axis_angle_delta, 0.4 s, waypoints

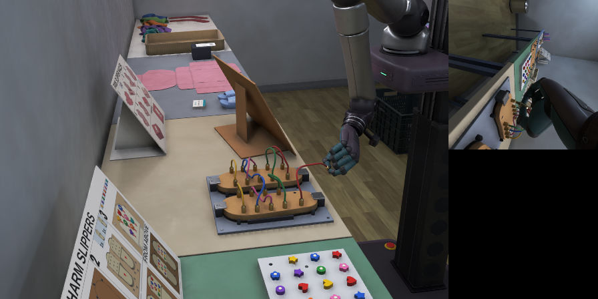R 379 274 93, 81 9 -58, -11 99 0, 0, tips 17 35 106, 19 55 109, 6 45 63, -10 42 56, -22 42 51. Base. Camera 760 1369 689, -9 -90 -42, -99 12 -4

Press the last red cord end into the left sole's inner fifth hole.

position: 5.1 -1.5 -2.4; rotation: 0.12 -0.90 0.42 10.2; gripper: 0.0; thumb: 0.3 1.7 -0.9; index: 0.3 -1.6 -1.1; middle: 0.0 0.0 0.0; ring: 0.0 0.0 0.0; little: 0.1 -0.1 0.1
base: 0.0 0.0 0.0
